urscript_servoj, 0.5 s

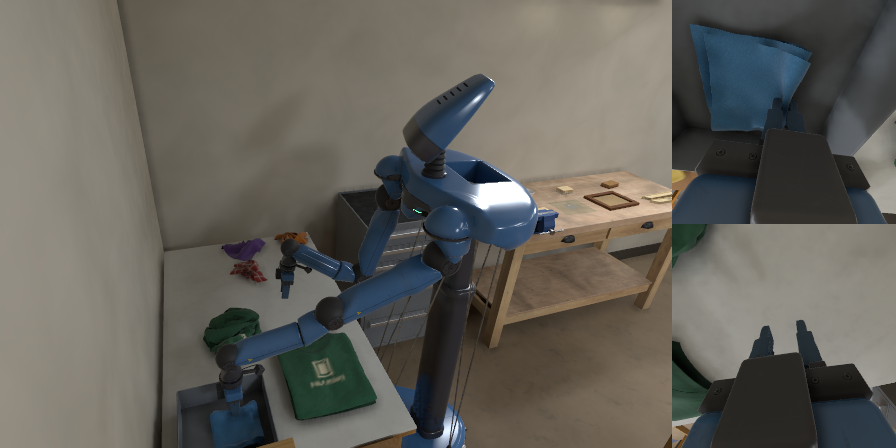R joints 12 8 111 0 -113 -9, 482 -301 72, 12 -3 -99, -6 -100 2, 35. L joints 1 60 17 0 -78 4, 715 222 46, 0 0 -100, 7 -100 0, 10. Torso joints 679. Base. Camera 670 1170 1206, -23 -85 -48, -97 25 3
servoj([0.2094, 0.1464, 1.9410, -0.0008, -1.9674, -0.1538]) # right
rq_move(160) # right
servoj([0.0088, 1.0525, 0.2982, -0.0023, -1.3531, 0.0629]) # left
rq_move(228) # left
set_torso([0.679])
set_base([0.000, 0.000, 0.0000])

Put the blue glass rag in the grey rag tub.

servoj([-0.0214, 1.0122, 0.3293, 0.0038, -1.3036, 0.0919]) # left
rq_move(240) # left
set_base([0.000, 0.000, -0.0002])
